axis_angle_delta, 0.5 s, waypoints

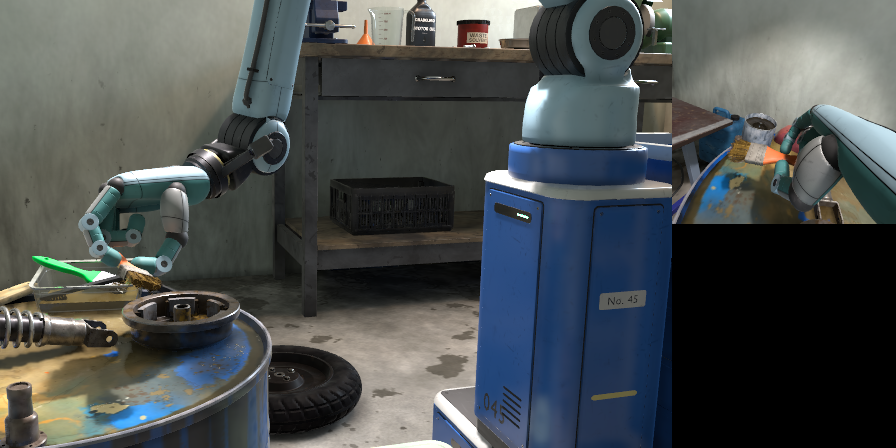R 919 126 119, 30 49 -82, 92 9 39, 4, tips 22 39 128, 24 69 130, 8 54 75, -12 51 66, -26 50 60. Camera 908 941 323, -28 -94 -18, -96 28 1

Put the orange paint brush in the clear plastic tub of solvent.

position: 0.3 -5.4 2.1; rotation: -0.46 -0.23 -0.86 25.4; gripper: 0.0; thumb: 0.1 1.2 -0.5; index: 0.1 -1.2 -0.7; middle: 0.0 0.0 0.0; ring: 0.0 0.1 0.0; little: 0.1 -0.1 0.1
